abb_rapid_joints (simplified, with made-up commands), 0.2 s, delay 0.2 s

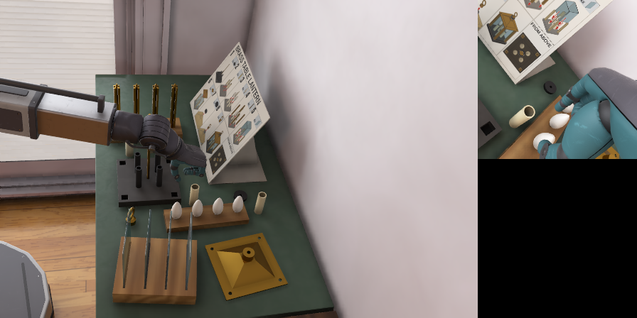R joints 23 85 142 22 -54 -39, 725 -219 942, -1 0 -100, 99 12 -1, 23, tips 15 20 122, 15 79 123, 7 36 87, -9 31 78, -18 32 70. Torso joints 697. Base. Camera 348 -1104 1906, 38 63 -67, 91 -39 15
MoveAbsJ [23.5,85.1,141.9,21.8,-54.4,-38.6], v10, fine, tool0;
g_MoveTo 23.2;
Set_thumb [14.6,19.6,122.1];
Set_index [15.1,79.5,123.2];
Set_middle [6.7,36.1,86.7];
Set_ring [-8.7,31.1,78.4];
Set_little [-18.3,32.2,70.4];
Set_torso [696.8];
Set_base [0.0,0.0,0.0];

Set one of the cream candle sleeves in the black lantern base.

MoveAbsJ [19.2,80.7,174.7,20.8,-48.2,-36.1], v800, fine, tool0;
g_MoveTo 23.5;
Set_thumb [14.4,19.2,122.2];
Set_index [15.0,76.7,122.7];
Set_middle [6.8,36.1,86.8];
Set_ring [-8.8,30.5,78.0];
Set_little [-17.8,32.4,70.7];
